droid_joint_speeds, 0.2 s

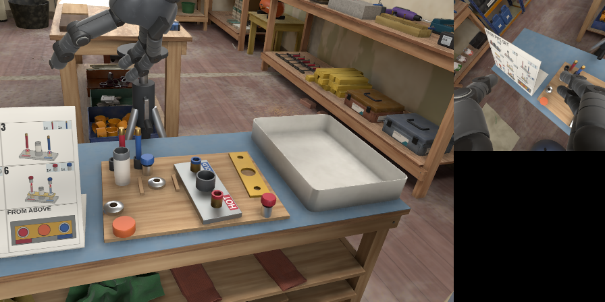R joints 101 14 -89 112 -70 -25 -94, 753 222 369, 53 37 -76, 25 -93 -28, 120, tips 0 -74 177, 15 69 178, -15 69 178. Torso joints 647. Camera 131 467 582, 65 -58 -50, -62 -78 9

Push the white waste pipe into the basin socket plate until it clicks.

[0.18, -0.09, -0.36, -0.55, -0.02, 0.60, -0.23, 0.32, 0.000, 0.023, 0.000, 0.000, -0.040, -0.001, 0.000, -0.040, -0.001, -0.009]
